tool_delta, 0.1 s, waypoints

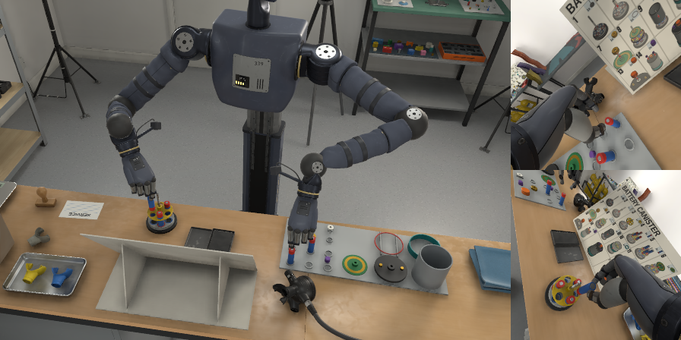R -293 964 976, 0 100 0, 57 0 -82, 5, tips 15 33 125, 16 61 126, 6 45 64, -10 43 57, -22 42 51. L 140 997 837, 0 100 0, 27 0 96, 15, tips 15 -26 124, 16 -68 125, 6 -43 74, -10 -41 66, -22 -39 60. Base. Camera 1112, 2 66 75, 100 -3 0

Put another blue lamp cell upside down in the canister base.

R500500514500500500495t501509498i501492498m500500500r500499500l501499501 L499499499500500500501t501499500i500501500m500500499r500500500l500500500 B500500500
